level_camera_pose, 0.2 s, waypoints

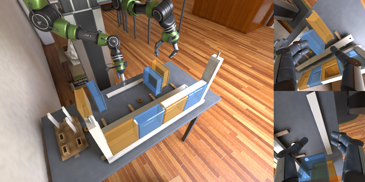R -115 607 644, 1 100 2, -33 -1 95, 61, tips 0 -40 145, 12 39 147, -12 39 146. L 143 454 691, -16 98 8, 96 17 -23, 58, tips 0 38 145, 12 -37 146, -12 -36 146. Base. Camera 706, -2 74 67, 100 3 0
R471652411501600502467499595061t500500500i500500500m500500500 L536613423484598508596517477058t500500500i500500500m500500500 B500500500

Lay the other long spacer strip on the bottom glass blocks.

R474660416499600503452497588062
